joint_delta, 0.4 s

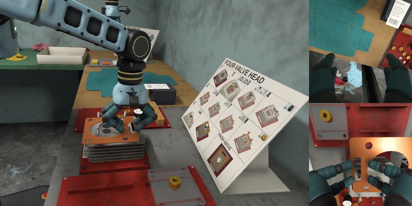R joints 24 102 -43 112 -86 69 31, 358 -468 919, 0 -1 -100, -96 28 0, 26, tips 18 -21 109, 19 22 110, -19 22 110, -19 -21 109. L joints 104 32 -90 83 -79 98 -37, 518 134 1090, 0 0 -100, 0 -100 0, 112, tips 19 66 131, 19 -66 131, -19 -66 131, -19 66 131. Torso joints 715. Base. Camera 155 -934 1213, 47 80 -38, 87 -48 7

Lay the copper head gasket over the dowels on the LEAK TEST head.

R520287582508357663634485t500504498i500493496m500493496r500507496 L500501500503500500501500 B500500500
